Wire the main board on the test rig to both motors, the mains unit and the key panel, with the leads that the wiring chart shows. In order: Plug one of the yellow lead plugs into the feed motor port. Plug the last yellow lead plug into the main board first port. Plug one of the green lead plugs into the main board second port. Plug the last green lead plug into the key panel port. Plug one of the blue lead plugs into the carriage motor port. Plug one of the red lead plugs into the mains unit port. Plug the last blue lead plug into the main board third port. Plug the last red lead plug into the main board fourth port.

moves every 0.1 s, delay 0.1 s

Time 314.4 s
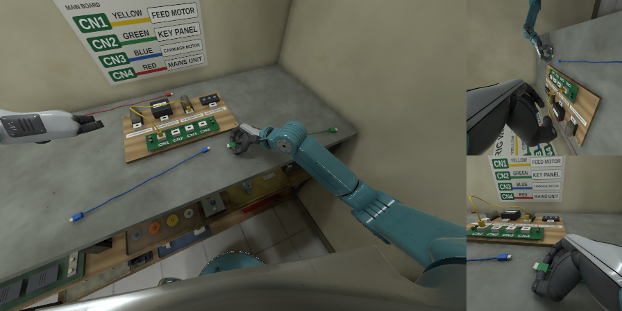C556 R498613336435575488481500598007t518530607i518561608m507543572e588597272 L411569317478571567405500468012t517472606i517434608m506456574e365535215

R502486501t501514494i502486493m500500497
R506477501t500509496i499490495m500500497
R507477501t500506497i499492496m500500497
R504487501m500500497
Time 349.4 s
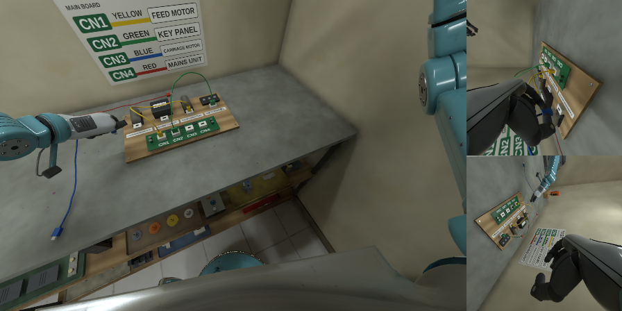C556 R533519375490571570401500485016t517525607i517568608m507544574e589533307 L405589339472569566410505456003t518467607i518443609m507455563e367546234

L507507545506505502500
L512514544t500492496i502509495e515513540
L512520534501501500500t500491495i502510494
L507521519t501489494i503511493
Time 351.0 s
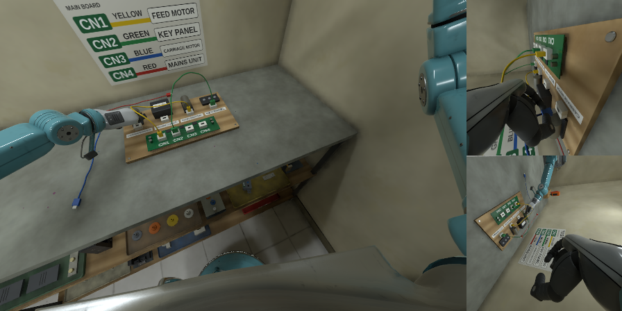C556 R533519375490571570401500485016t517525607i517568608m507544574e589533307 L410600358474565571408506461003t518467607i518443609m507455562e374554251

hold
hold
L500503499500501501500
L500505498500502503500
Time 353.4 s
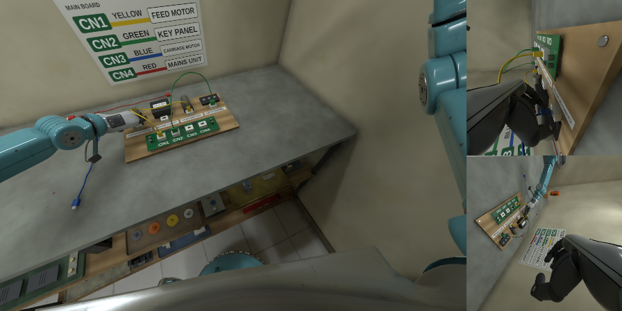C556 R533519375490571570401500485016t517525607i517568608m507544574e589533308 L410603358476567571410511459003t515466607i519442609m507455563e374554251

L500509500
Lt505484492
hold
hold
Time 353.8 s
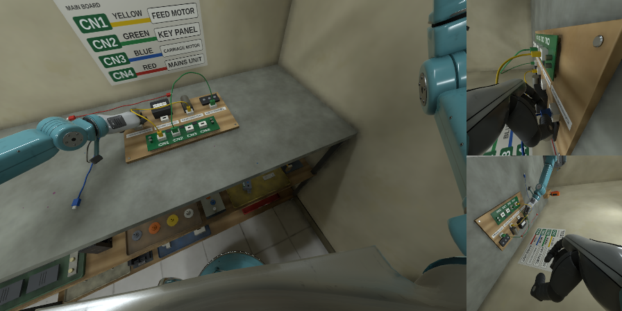C556 R533519375490571570401500485016t517525607i517568608m507544574e589533308 L410604358477567571410512459003t516466607i519442609m507455563e374554251

L499504500498502502500t503492496i502509495
L499501501498503503500t499500500i500501500
L500500501t500501500i500499500
Lt499502500i499498500
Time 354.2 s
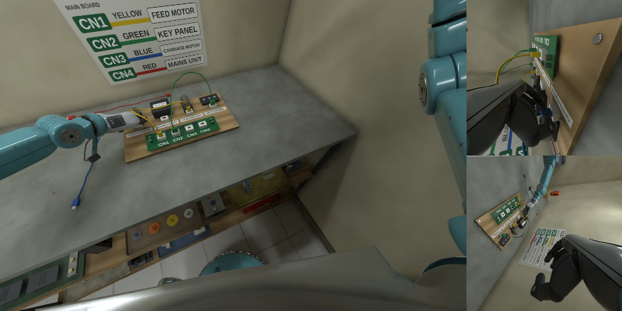C556 R533519375490571570401500485016t517525607i517568608m507544574e589533307 L410604358477567570408509461004t516467607i519442609m507455563e374552252

R500500500 Lt500503501i500498500
L500499499t500504501i500497500
L502493494t500508501i499491499m500501504
L504486488t500507499i498491499m500501506
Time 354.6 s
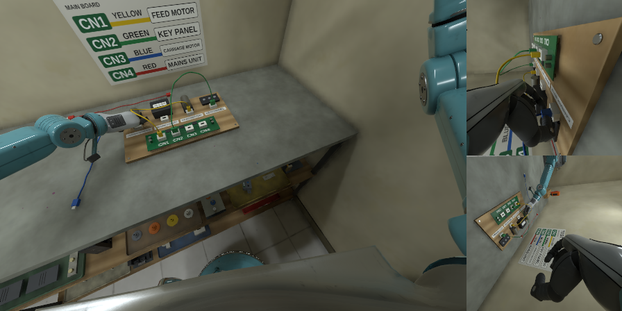C556 R533519375490571570401500485016t517525607i517568608m507544574e589533307 L410603357477567570408509461011t516472608i518437609m507456564e374552251

L507480480t501503499m500500506
L508477474m499500506
L510476471m499500505
L510476470i500500499
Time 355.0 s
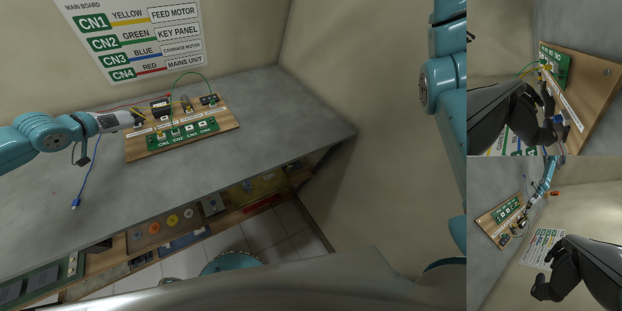C556 R533519375489571570401500485016t517525607i517568608m507544574e589533307 L413593347476567570408509461017t516476607i517430608m506456572e370549243

L509477474499495501500m500500502
L507480481498490501500
L504484491498485500500
L501488498498482500500
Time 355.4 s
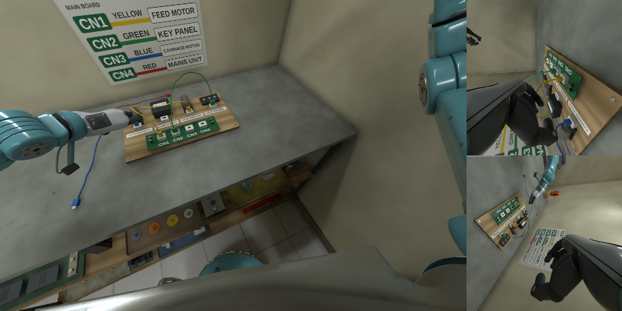C556 R533519375490571570401500485016t517525607i517568608m507544574e589533307 L416585338467568565414507450017t517475607i517430607m506456574e368548238

L500490501499480500500
L499490501499480501500
L499490500498480500500
L499490501497481499500
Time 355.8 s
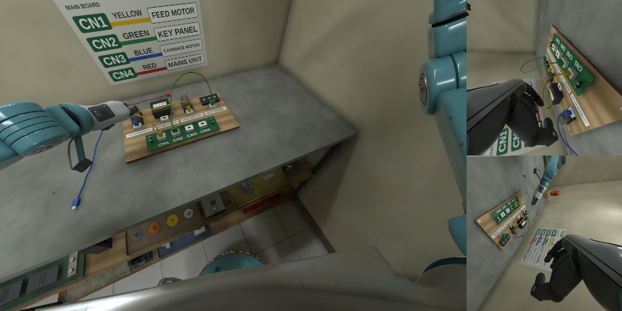C556 R533519375490571570401500485016t517525607i517568608m507544574e589533307 L415581338450569552432505427017t517475607i517430607m506456574e371551245

L499491501495483496500e508498521
L498491501493484493500
L497491501492485491500
L496491501492486489500
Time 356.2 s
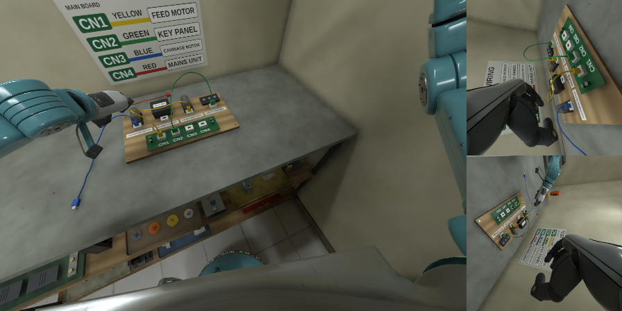C556 R533519375490571570401500485016t517525607i517568608m507544574e589533307 L414578338446576535449504414017t517475607i517430607m506456574e373550252

L495489501492491487500
L494488500491496484500
L492487499491499483500
L493487500491500483500
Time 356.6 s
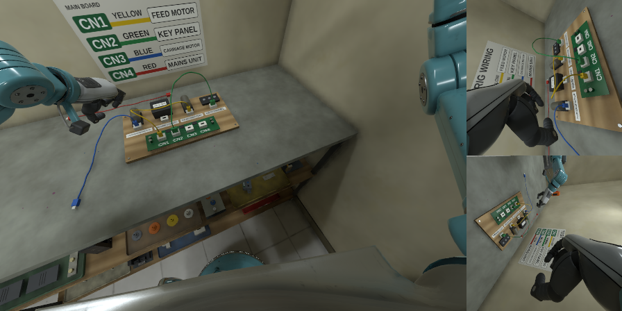C556 R533519375490571570401500485016t517525607i517568608m507544574e589533307 L412573337463591518460501409017t517475607i517430607m506456574e374547254

L494488500492500484500
L495489500493500486500
L496494500496500492500
hold
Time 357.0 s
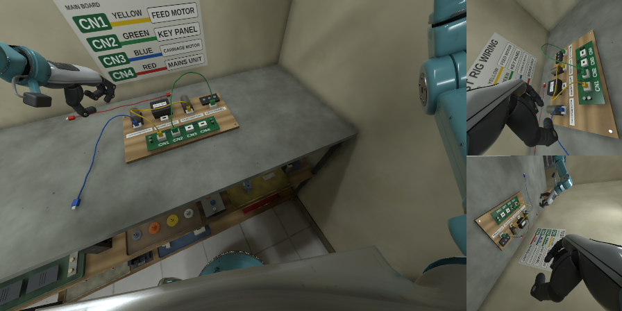C556 R533519375490571570401500485016t517525607i517568608m507544574e589533307 L411569337481598509459500409017t517475607i517430607m506456574e374545253

L500500500
L500500500500500500500
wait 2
B503503497
B513510488
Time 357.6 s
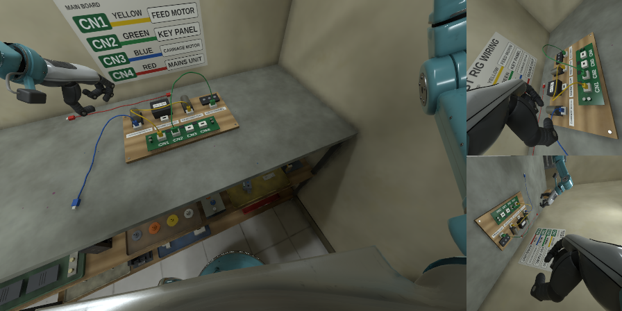C556 R533519375490571570401500485016t517525607i517568608m507544574e589533307 L411569337481598508459500409017t517475607i517430607m506456574e374545253

B526519477
B535526468
B537528466
B532525471
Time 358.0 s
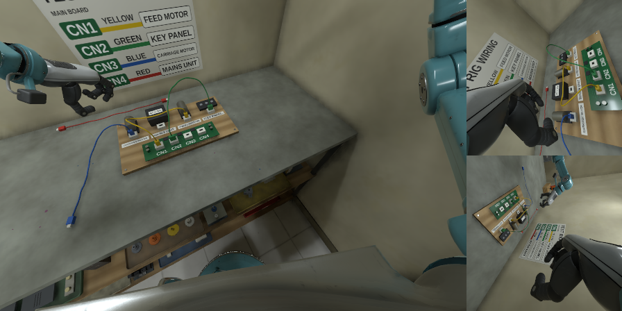C556 R533519375490571570401500485016t517525607i517568608m507544574e589533307 L411569337481598508459500409017t517475607i517430607m506456574e374545253

B522517480
hold
hold
hold
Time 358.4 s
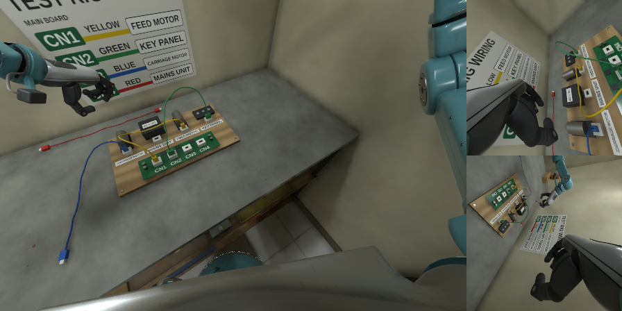C556 R533519375490571570401500485016t517525607i517568608m507544574e589533307 L411569337481598508459500409017t517475607i517430607m506456574e374545253

hold
hold
hold
hold
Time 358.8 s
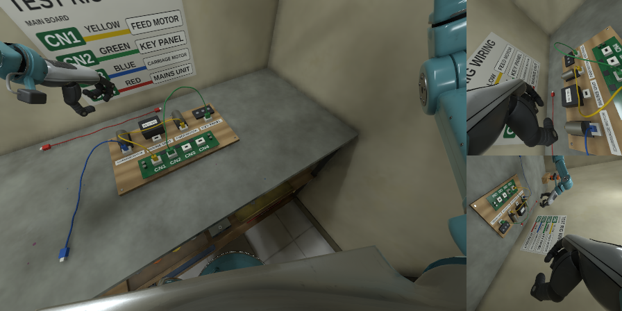C556 R533519375490571570401500485016t517525607i517568608m507544574e589533307 L411569337481598508459500409017t517475607i517430607m506456574e374545253

hold
hold
hold
L500498501500499500500
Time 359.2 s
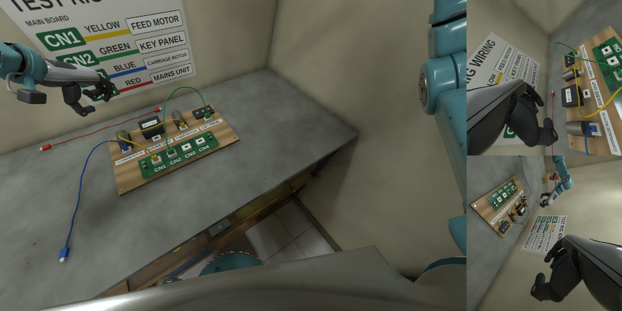C556 R533519375490571570401500485016t517525607i517568608m507544574e589533307 L411569337481598508459500409017t517475607i517430607m506456574e374545253

L500490510500494500500
L500481520500489500500
L500478530500485500500
L499480535500483500500
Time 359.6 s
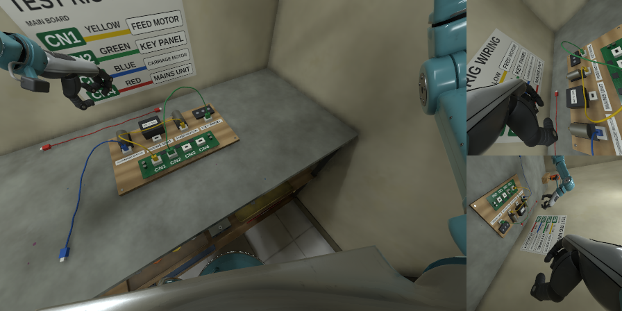C556 R533519375490571570401500485016t517525607i517568608m507544574e589533307 L410564342480598506470500405017t517475607i517430607m506456574e378543262

L498489536500483496500
L498497534500485492500
L497504530499487489500
L496508527500489487500
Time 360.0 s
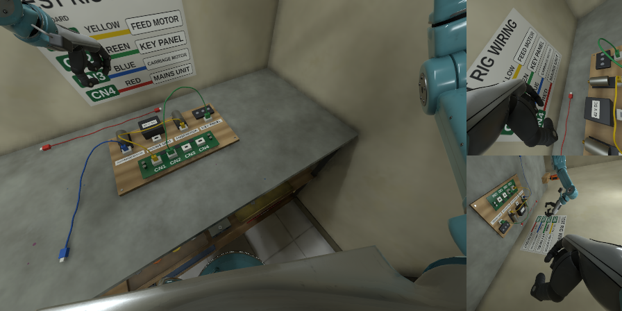C556 R533519375490571570401500485016t517525607i517568608m507544574e589533307 L410560356487599501492500400017t517475607i517430607m506456574e387541273

L496512523501489485500
L497516521501489485500
L497518518502489485500
L497521516503490485500
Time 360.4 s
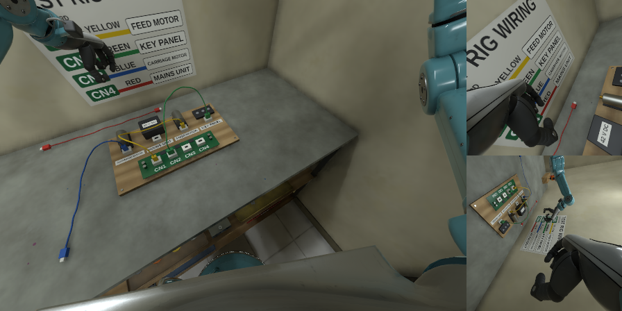C556 R533519375490571570401500485016t517525607i517568608m507544574e589533307 L409566366509600500508499400017t517475607i517430607m506456574e391544276

L496522513503489486500
L497523511503489486500
L498524509504489486500
L498525508504489485500e496517492
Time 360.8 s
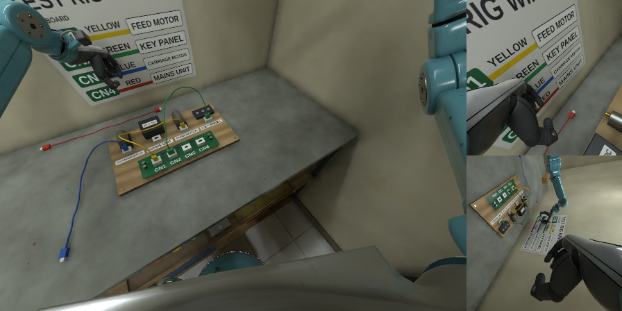C556 R533519375490571570401500485016t517525607i517568608m507544574e589533307 L409575372529596507523500403017t517475607i517430607m506456574e391551275

L497526507505489486500
L497526507506489486500
L498526507506490486500
L499526506506490487500
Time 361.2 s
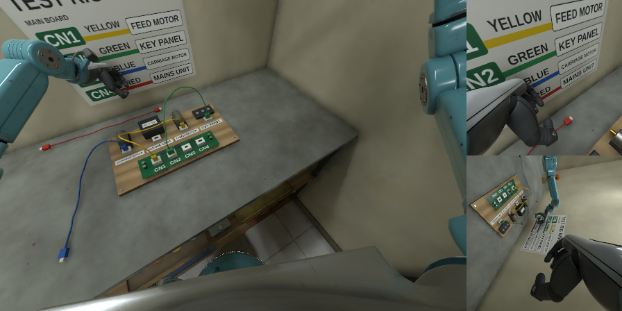C556 R533519375490571570401500485016t517525607i517568608m507544574e589533307 L409585375546587519538500408017t517475607i517431607m506456574e390559271

L499529507506490488500
L501533509505491489500
L504535510502495493500i499496501
L506533510500498497500i499494501
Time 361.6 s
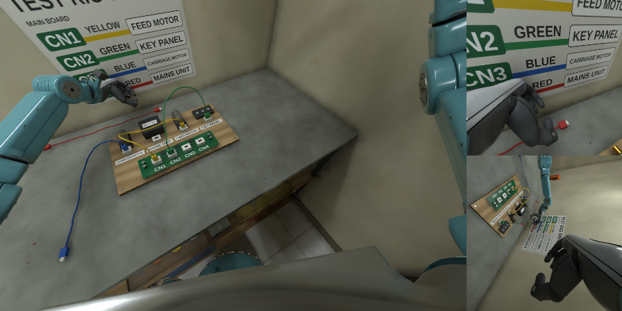C556 R533519375489571570401500485016t517525607i517568608m507544574e589533308 L411596378555576534550502413015t517475607i518435607m506456574e392568269

L503522508i499492501
hold
Li498491501
Li498490501
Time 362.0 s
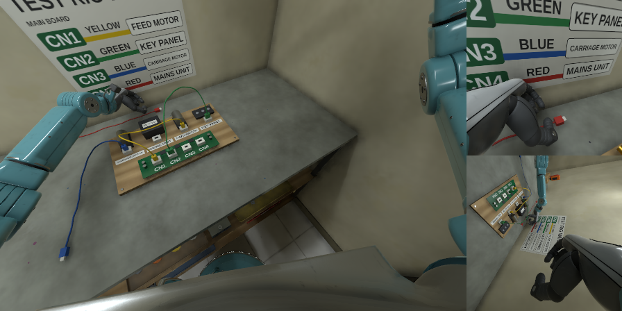C556 R533519375489571570401500485016t517525607i517568608m507544574e589533308 L412602380555575536552504414015t517475607i518435607m506456574e394570269

Li498489500
L502508507
L512516513i498489500
L517523516
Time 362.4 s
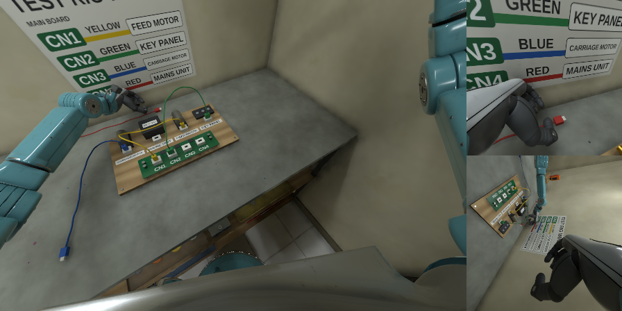C556 R533518375489571570401500485016t517525607i517568608m507544574e589533308 L413602380555575537552504415016t517475607i517433607m506456574e394571269

L514521513i499491500
L506519508496503499500
L501518506i499492500
L498515504i499493500
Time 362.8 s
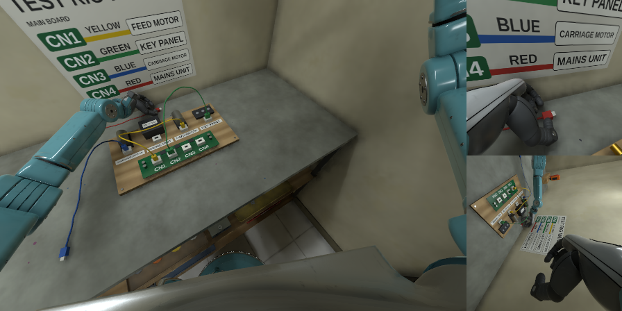C556 R533518375490571570401500485016t517525607i517568608m507544574e589533308 L420610384555575537552504415018t517475607i517429608m506456574e401573273

hold
L496507503i499494500
hold
hold
L494504503t501496500i500503500
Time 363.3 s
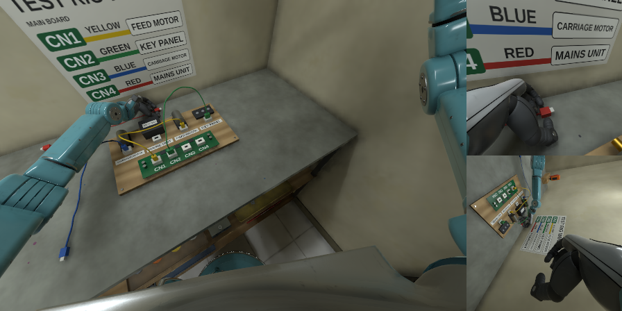C556 R533518375489571570401500485016t517525607i517568608m507544574e589533308 L420612384555575537552505414018t517475607i517429608m506456574e402574273

L493504503495503498500i501504500
L494504503i501505500
Lt500498500i501504501
Li500504501
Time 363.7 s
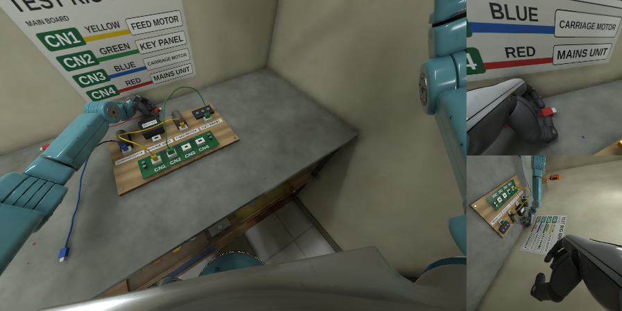C556 R533519375490571570401500485016t517525607i517568608m507544574e589533308 L419612384556575535551503414010t518472607i518438607m506456574e402573274

Lt499498500i500504501
Lt499496500i500505500
Lt499498499i500502499
Lt500492496i501507495m500500498
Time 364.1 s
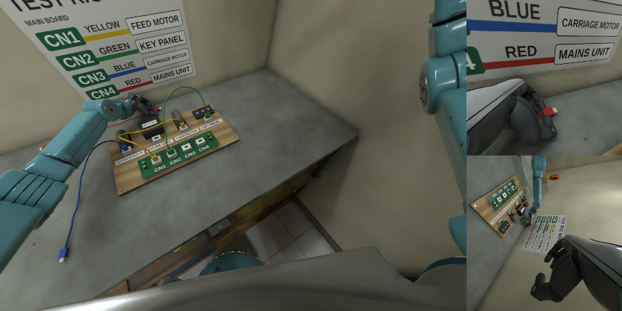C556 R533519375490571570401500485016t517525607i517568608m507544574e589533307 L418612384557575533550501413006t518470607i518442609m506456574e403572274

L501500499t501487493i503512492m500500497
L500497499t501486493i503514491m500500497
L500491500t501487494i501514492m500500497
L497481498t500491496i497510495m500500497
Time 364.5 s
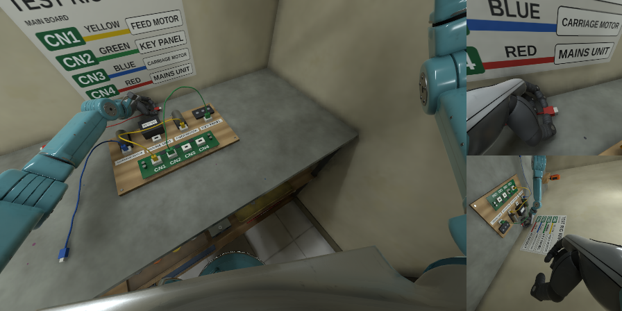C556 R533519375490571570401500485016t517525607i517568608m507544574e589533307 L419612384557575533550500413004t518468606i521441608m506456571e402571274

L494475497t500494497i501509496m500500497e487490496
L495482497m500500497e490491497
L499493499m500500497
Li502509495m500500497
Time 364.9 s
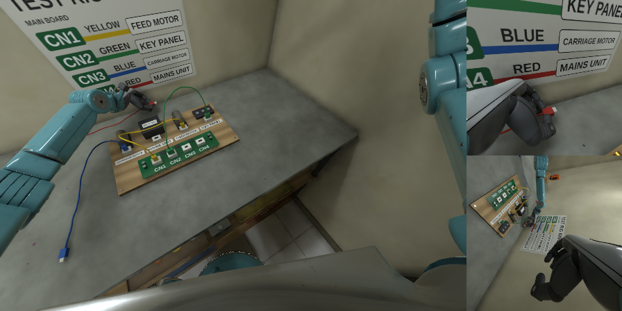C556 R533519375489571570401500485016t517525607i517568608m507544574e589533307 L417604383557576533550500413005t518468607i518441609m506456567e399569273

hold
Lm500499498
L500497499499503502500
L500491498498508505500
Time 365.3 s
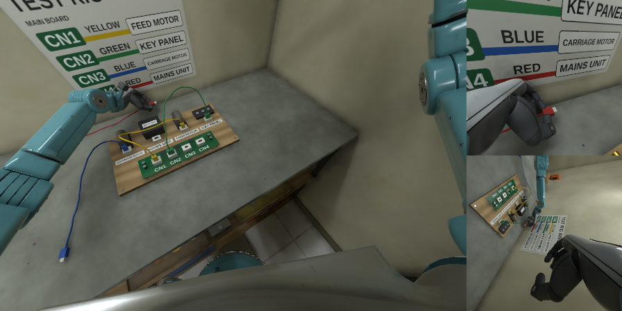C556 R533519375490571570401500485016t517525607i517568608m507544574e589533307 L417604383557576532549500413005t518468607i518441609m506455564e399568274

L499485497496512508500
L499483496496514510500
L500482496496515511500
L500481495496516512500
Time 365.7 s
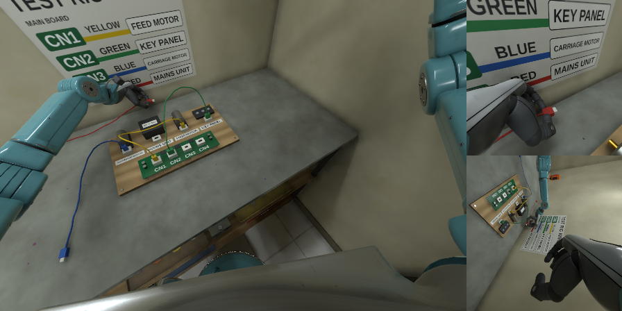C556 R533519375490571570401500485016t517525607i517568608m507544574e589533307 L417599381552584519533501406005t518468607i518441609m506455563e399562277

L501481495497516512500
L501482494498516512500
L501482494498516512500
L501482493498516512500
